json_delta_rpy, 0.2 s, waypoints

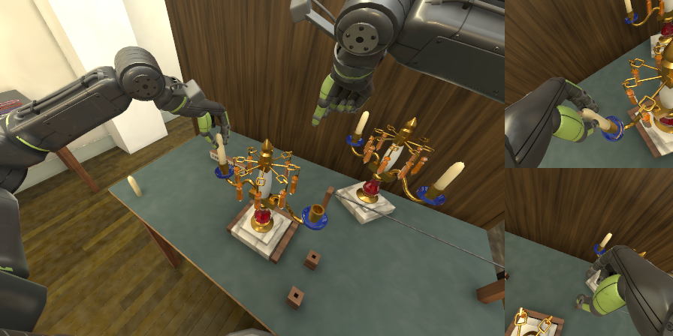R 517 -52 371, 13 23 -97, 87 -50 0, 19, tips 15 23 124, 15 71 126, 6 43 74, -10 40 66, -22 39 59. L 490 188 288, 2 -13 -99, -92 39 -7, 9, tips 15 -35 124, 26 -57 125, 6 -61 125, -10 -43 56, -22 -41 51. Base. Head 12 42. Camera 102 18 569, 73 15 -67, 21 -98 0

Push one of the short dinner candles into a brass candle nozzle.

{"right": {"position": {"x": 0.2, "y": 0.0, "z": -0.2}, "rotation": {"roll": 0.3, "pitch": -0.1, "yaw": -0.1}, "thumb": {"thumb_x": 0.1, "thumb_y": 0.0, "thumb_z": 0.0}, "index": {"index_x": -0.1, "index_y": -0.4, "index_z": 0.0}, "middle": {"middle_x": -0.4, "middle_y": -0.1, "middle_z": -0.8}, "ring": {"ring_x": -0.1, "ring_y": 0.1, "ring_z": -0.9}, "little": {"little_x": 0.8, "little_y": 0.0, "little_z": -1.5}}, "left": {"position": {"x": -2.1, "y": -1.4, "z": -23.2}, "rotation": {"roll": 0.7, "pitch": 1.1, "yaw": -0.1}, "grip": 0.00, "thumb": {"thumb_x": 2.9, "thumb_y": -29.2, "thumb_z": -12.9}, "index": {"index_x": -4.4, "index_y": 14.3, "index_z": -5.9}, "middle": {"middle_x": -0.5, "middle_y": 16.2, "middle_z": -7.4}, "ring": {"ring_x": -0.1, "ring_y": -0.3, "ring_z": -0.2}, "little": {"little_x": 0.7, "little_y": 0.8, "little_z": 0.7}}, "base": {"forward": -0.2, "left": 0.1, "turn_left": 0.0}, "head": {"pan": -0.2, "tilt": 0.0}}
